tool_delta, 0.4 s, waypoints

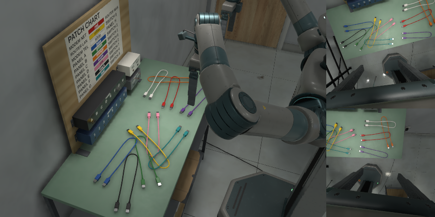R 305 682 1268, 0 100 0, 45 0 89, 128. L 143 685 853, 0 100 0, 45 0 89, 128. Base. Camera 1054, 1 67 74, 100 -2 0

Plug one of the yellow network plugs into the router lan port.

R507494502499499500500 L507494504499499500500 B564557544
